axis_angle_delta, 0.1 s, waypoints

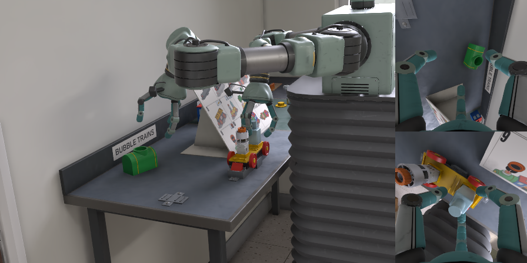R 331 52 92, 2 33 -95, -5 -94 -33, 60, tips 0 -37 147, 34 20 147, -32 20 146. L 530 269 170, 38 5 -92, 83 43 37, 97, tips 0 57 147, 49 -29 147, -49 -28 147. Base. Camera -212 1474 566, 44 -85 -29, -90 -44 -7

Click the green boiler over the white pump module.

right position: 0.0 0.1 4.3; rotation: -0.51 0.86 0.01 0.2; gripper: 7.4; thumb: 0.0 -0.7 0.0; index: 0.6 0.3 0.0; middle: -0.7 0.3 0.0
left position: 5.7 -2.4 -2.3; rotation: 0.28 0.18 -0.94 30.5; gripper: 9.8; thumb: 0.0 -0.1 0.0; index: 0.0 0.0 0.0; middle: 0.0 0.0 0.0
base: 0.0 0.1 0.0
